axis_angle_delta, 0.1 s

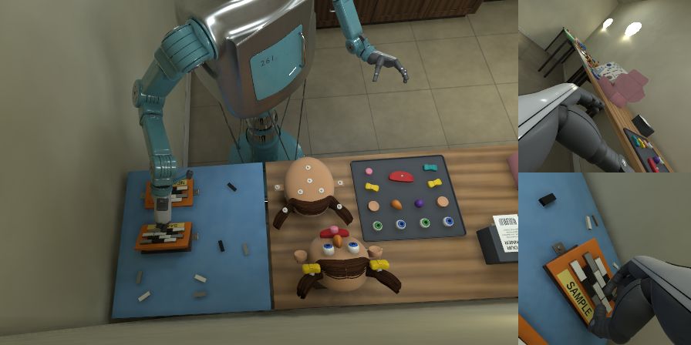R 196 -576 80, -24 -32 -92, 83 -56 -2, 9, tips 18 29 107, 18 64 108, 6 43 73. L 302 410 79, 77 -63 0, -63 -77 2, 96, tips 15 12 123, 21 -106 124, 4 -106 125. Base. Camera 648 -445 1114, -33 20 -92, 63 77 -6

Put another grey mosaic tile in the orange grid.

right position: 5.0 -1.4 1.7; rotation: -0.91 0.42 -0.04 0.4; gripper: 0.9; thumb: 0.0 0.0 0.0; index: 0.0 0.0 0.0; middle: 0.0 0.0 0.1
left position: 0.0 0.0 0.0
base: 0.0 0.0 0.0
